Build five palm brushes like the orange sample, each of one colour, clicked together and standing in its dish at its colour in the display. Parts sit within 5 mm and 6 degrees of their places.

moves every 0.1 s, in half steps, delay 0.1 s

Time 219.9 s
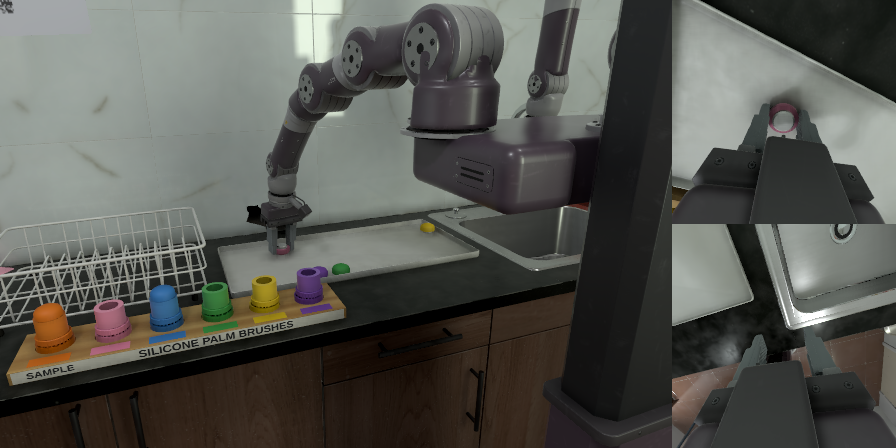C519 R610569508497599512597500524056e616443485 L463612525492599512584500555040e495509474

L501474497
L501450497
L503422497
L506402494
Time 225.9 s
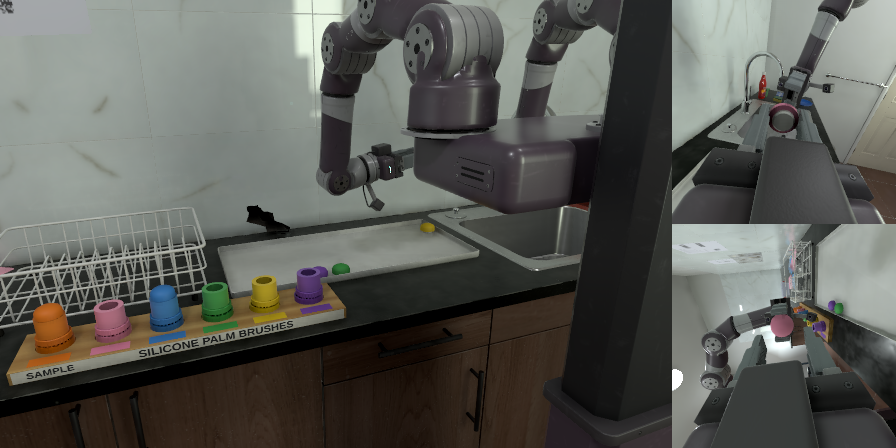C519 R561550522404511475509599511056e620478513 L551550519589486543543500410040e506491475

R506496468485486501500 L512498468504516492500
R502498482494492500500 L507498483
R501498491
L501498496500502500500
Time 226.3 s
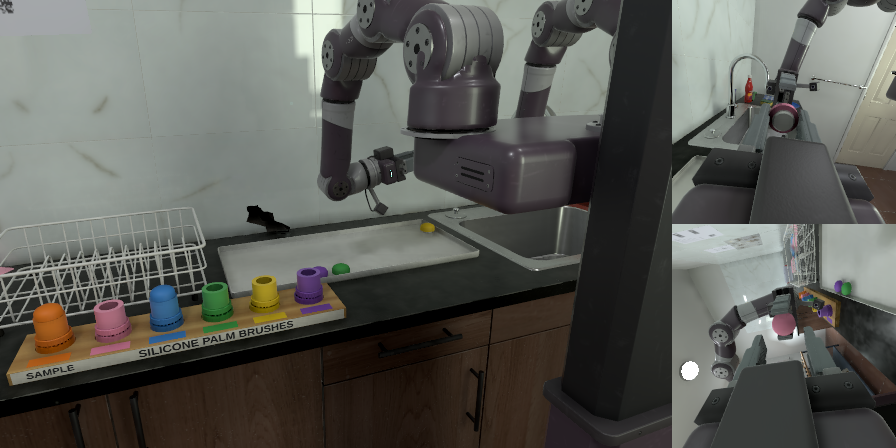C519 R562550516406508466508600503056e620479513 L553550513592482534535500406040e506494476

hold
hold
R487500498500504500500
R473500497500508500500
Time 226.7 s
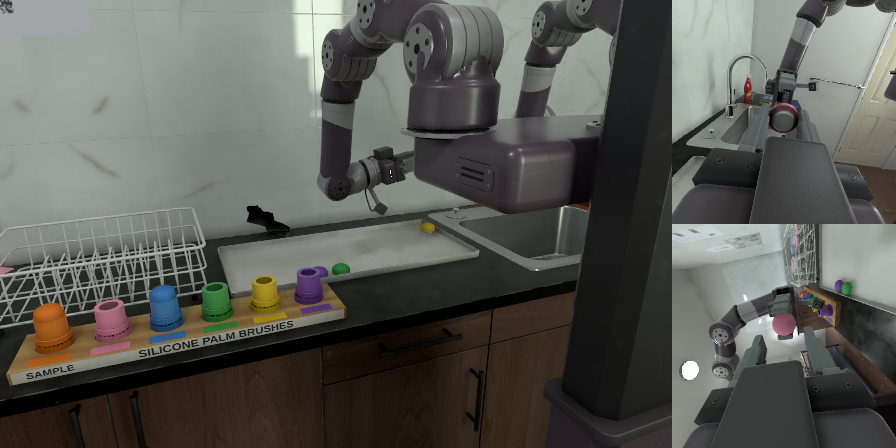C519 R560550516406508467508600502056e619479513 L553550513592482534534500406040e506494476

R468500492500508500500
R467500490500506500500
R469502490500500500500
R473502488500496500500
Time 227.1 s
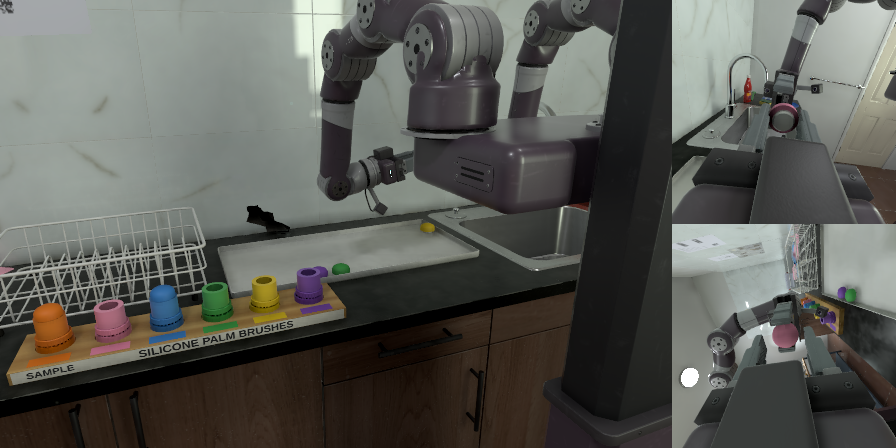C519 R553550515405508470508600502056e614479512 L553550513592482534534500406040e506494476

R477500489500494500500
R479500488502494499500
R486500490502496499500
R494498494500498500500
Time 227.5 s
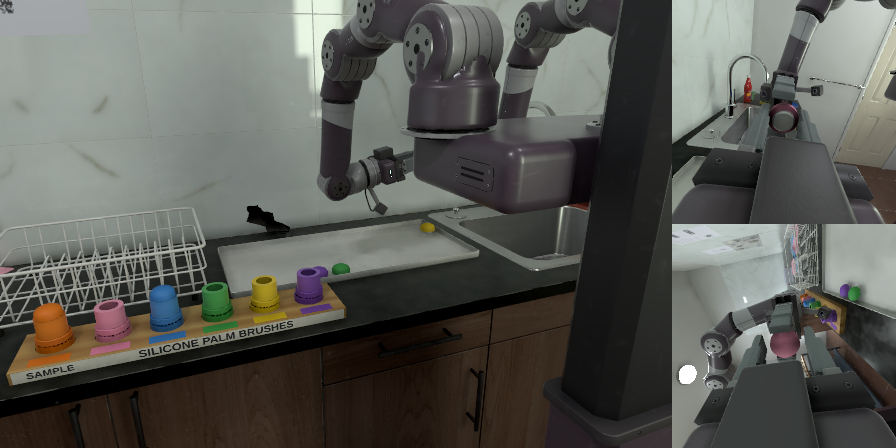C519 R549551513406509467508600503056e610480512 L553550513592482534534500406040e506494476

R497498497
hold
R501498497
R501498497500500500471
hold
